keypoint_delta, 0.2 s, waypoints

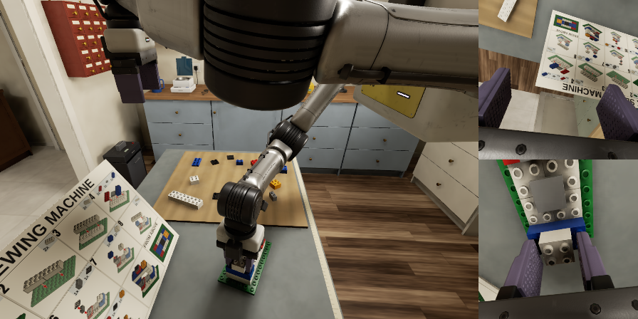R 2 478 355, 0 100 0, 93 0 -37, 40. L -191 107 461, 0 100 0, 3 0 -100, 94. Base. Camera 549, 0 50 87, 100 0 0

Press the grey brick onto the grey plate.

R507480517510501495488501505 L500500500 B500500500
